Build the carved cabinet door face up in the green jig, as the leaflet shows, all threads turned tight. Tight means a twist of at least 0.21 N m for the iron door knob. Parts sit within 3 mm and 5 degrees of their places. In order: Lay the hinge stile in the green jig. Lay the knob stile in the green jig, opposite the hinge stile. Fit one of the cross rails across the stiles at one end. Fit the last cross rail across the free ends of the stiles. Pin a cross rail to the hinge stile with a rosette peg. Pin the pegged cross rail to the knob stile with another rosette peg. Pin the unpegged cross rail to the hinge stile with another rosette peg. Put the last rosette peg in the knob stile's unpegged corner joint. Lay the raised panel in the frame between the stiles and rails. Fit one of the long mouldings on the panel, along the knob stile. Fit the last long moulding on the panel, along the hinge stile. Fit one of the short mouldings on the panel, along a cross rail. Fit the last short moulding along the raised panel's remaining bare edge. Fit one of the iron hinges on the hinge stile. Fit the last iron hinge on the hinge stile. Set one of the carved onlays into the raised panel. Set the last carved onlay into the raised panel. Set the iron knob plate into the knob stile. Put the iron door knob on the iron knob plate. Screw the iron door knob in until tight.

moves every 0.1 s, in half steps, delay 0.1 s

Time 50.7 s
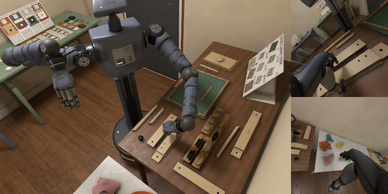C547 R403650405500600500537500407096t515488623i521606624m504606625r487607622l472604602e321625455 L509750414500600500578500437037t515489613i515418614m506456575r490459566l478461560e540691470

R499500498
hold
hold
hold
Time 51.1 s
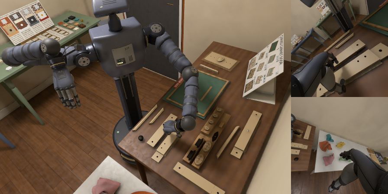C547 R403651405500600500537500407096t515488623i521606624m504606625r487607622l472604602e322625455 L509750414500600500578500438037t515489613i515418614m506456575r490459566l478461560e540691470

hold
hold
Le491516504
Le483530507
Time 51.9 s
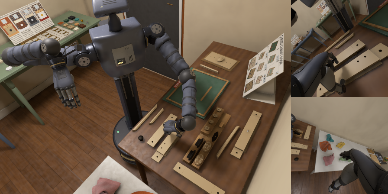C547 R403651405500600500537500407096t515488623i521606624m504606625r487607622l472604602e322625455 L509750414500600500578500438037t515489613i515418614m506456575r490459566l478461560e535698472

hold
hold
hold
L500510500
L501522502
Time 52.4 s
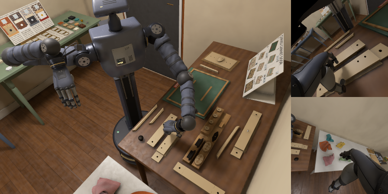C547 R403651405500600500537500407096t515488623i521606624m504606625r487607622l472604602e322625455 L509750414500600500578500438037t515489613i515418614m506456575r490459566l478461560e534700472

L501536502e502500499
L501544502500498500500e501498497
L500540500e495500498
L500530500500500500500t501497496i501504494e494500496
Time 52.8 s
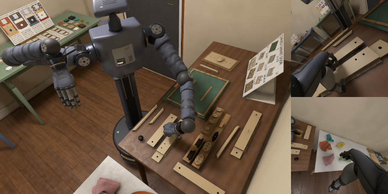C547 R403650405500600500537500407096t515488623i521606624m504606625r487607622l472604602e322625455 L509758414500600500579500438037t515489613i515418614m506456575r490459566l478461560e533700472

L500518500t501495494i501504493
L500508500i501504495
L500508500t501496497i501504499
L500508500t500501501i500501500
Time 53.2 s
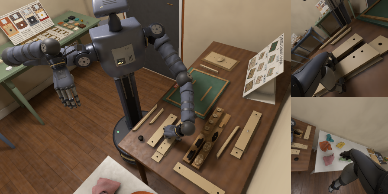C547 R403651405500600500537500407096t515488623i521606624m504606625r487607622l472604602e322625455 L509761414500600500578500438030t516485608i516422608m506456575r490459566l478461560e532700471

L500508500t500494499i501506498m500500498r500500499l501500499
Lt501488498i502511497m500500497r500500497l501500497
Lt501482495i502515495m500500497
Lt501484496m500500497r500500497l501500497
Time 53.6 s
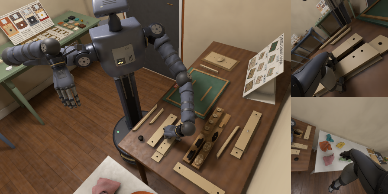C547 R403651405500600500537500407096t515488623i521606624m504606625r487607622l472604602e322626455 L509762414499600500578501438028t516483607i516423607m506456572r490459564l479461558e532700471

Lt501483495i502516495m500500497r500500497l501499497
Lm500500497
Lm500500497r500500497l500500498
L501498502m500500497l500500498
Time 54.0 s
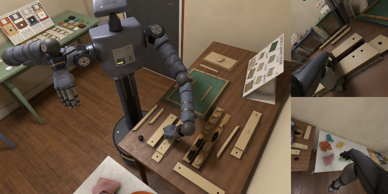C547 R403650405500600500537500407096t515488623i521606624m504606625r487607622l472604602e322626455 L509762414500600500578500438028t516482607i516423607m506456569r490459561l479460555e532700471

L501490502m500500497r500499497l500500498e512494504
L501472502499498498500e521486505
L503456501499494498500i503517495m500500497l500499498e527484509
L505444507500482500500r499499498e535490518
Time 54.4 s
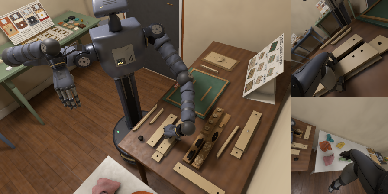C547 R403650405500600500537500407096t515488623i521606624m504606625r487607622l472604602e322625455 L509758414501600500579500439027t516482608i516423607m506456566r490459558l479460553e536698472

L508442510500472500500
L511456513500466500500
L514476514501462502500m500499499r500499499l500499499
L513488512501460502500
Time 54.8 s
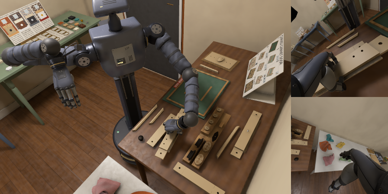C547 R403651405500600500537500407096t515488623i521606624m504606625r487607622l472604602e322625455 L511748416501600500590499457027t516482608i517423607m506456563r490458556l478459551e544699479

L511492513500462500500
L511496513500462500500
L512498515500462500500
L514500514500462500500
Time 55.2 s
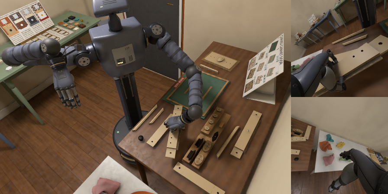C547 R403651405500600500537500407096t515488623i521606624m504606625r487607622l472604602e322625455 L514747419500600500599500484028t516482608i517423607m506455563r490457556l478458550e550702489

L513500512498462501500
L513498512498462501500
L512498515500462500500
L513498516500462500500
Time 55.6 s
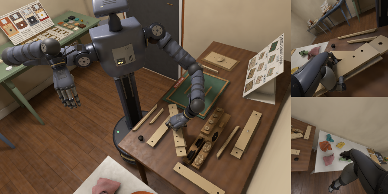C547 R403651405500600500537500407096t515488623i521606624m504606625r487607622l472604602e322625455 L517747421500600500599500512028t516482608i517423607m506455563r490457556l478458550e554704499

L515500516500462500500
L517500517500462500500
L518498519500462500500e512510551
L519498521500462500500e512508553
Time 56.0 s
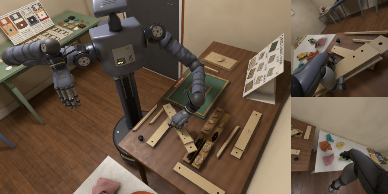C547 R403651405500600500537500407096t515488623i521606624m504606625r487607622l472604602e322625455 L520747425500600500592499540028t516482608i517423607m506455563r490457556l478458550e557706509

L519500521500462500500
L522498524500462500500
L525498525500462500500
L525498527498462501500
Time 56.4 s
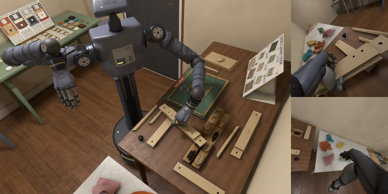C547 R403651405500600500537500407096t515488623i521606624m504606625r487607622l472604602e322625455 L524747429500600501577500564028t516482608i517423607m506455563r490457556l478458550e560706520

L526500528500462500500
L529500530500462500500
L531498531500462500500
L533498534500462500500
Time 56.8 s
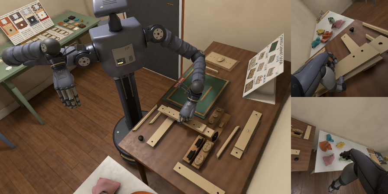C547 R403651405500600500537500407096t515488623i521606624m504606625r487607622l472604602e322625455 L530747435500600500556500583028t516482608i517423607m506455563r490457556l478458550e563703532

L536498537499462498500
L538500541499462498500
L540500542500462500500
L544498545500462500500
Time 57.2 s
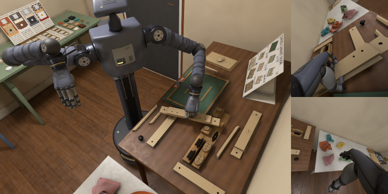C547 R403651405500600500537500407096t515488623i521606624m504606625r487607622l472604602e322626455 L538747443500600500530500595028t516482608i517423607m506455563r490457556l478458550e565697545

L547498548500462500500
L550500551500462500500
L551500553502460499500
L551498553502460499500
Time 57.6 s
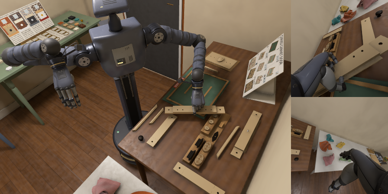C547 R403651405500600500537500407096t515488623i521606624m504606625r487607622l472604602e322626455 L549747454500600500502500600028t516482608i517423607m506455563r490457556l478458550e567687557

L550498551500462500500e500450545
L550498551500462500500
L548500552500462500500
L551500553502462499500
